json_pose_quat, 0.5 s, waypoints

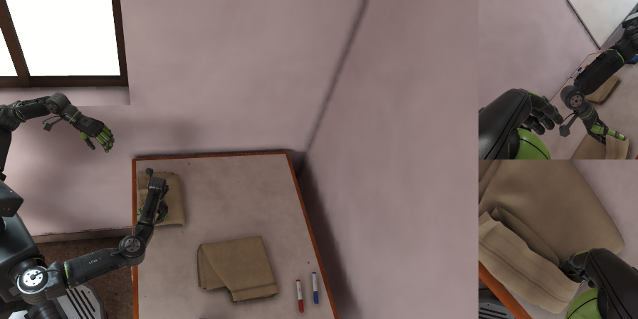R 545 -72 61, -60 16 -78, 76 -20 -62, 86, tips 15 -4 125, 21 97 125, 4 98 125, -12 98 122, -28 97 106. L 460 115 381, 16 -30 -94, -46 82 -35, 55, tips 15 -12 125, 21 -81 126, 4 -82 125, -12 -82 122, -28 -84 109. Base. Camera 63 -943 1673, 48 42 -77, 76 -64 13
{"right": {"position": [0.545, -0.072, 0.061], "rotation": [0.263, -0.749, -0.574, 0.200], "gripper": 0.086, "thumb": [0.015, -0.004, 0.125], "index": [0.021, 0.097, 0.125], "middle": [0.004, 0.098, 0.125], "ring": [-0.012, 0.098, 0.122], "little": [-0.028, 0.097, 0.106]}, "left": {"position": [0.460, 0.115, 0.381], "rotation": [0.042, -0.247, 0.953, -0.170], "gripper": 0.055, "thumb": [0.015, -0.012, 0.125], "index": [0.021, -0.081, 0.126], "middle": [0.004, -0.082, 0.125], "ring": [-0.012, -0.082, 0.122], "little": [-0.028, -0.084, 0.109]}, "base": [0.000, 0.000, 0.000]}

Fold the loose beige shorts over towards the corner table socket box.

{"right": {"position": [0.544, -0.070, 0.058], "rotation": [0.251, -0.750, -0.580, 0.194], "gripper": 0.071, "thumb": [0.015, 0.004, 0.125], "index": [0.021, 0.088, 0.125], "middle": [0.004, 0.089, 0.125], "ring": [-0.012, 0.089, 0.121], "little": [-0.027, 0.089, 0.109]}, "left": {"thumb": [0.015, -0.011, 0.125], "middle": [0.004, -0.081, 0.125], "little": [-0.027, -0.084, 0.109]}}
